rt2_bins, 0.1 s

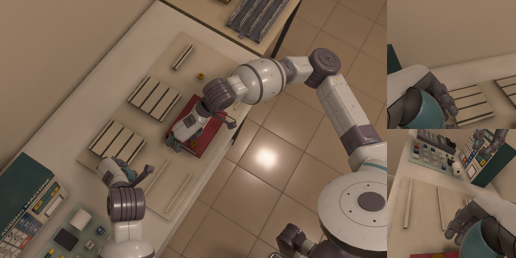R 696 24 72, 0 0 -100, 37 93 0, 37, tips 15 29 153, 34 86 155, 9 86 154. L 739 260 207, -2 -46 -89, -99 -14 9, 17, tips 21 -39 153, 30 -76 155, 6 -76 155. Base. Camera 412 494 1386, 20 -37 -91, -76 -64 9

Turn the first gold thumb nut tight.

0 125 126 128 128 128 128 163 129 128 128 128 128 128 128 128 128 128 128 128 128 128 128 220 128 128 128 128 128 128 128 128 128 128 128 128
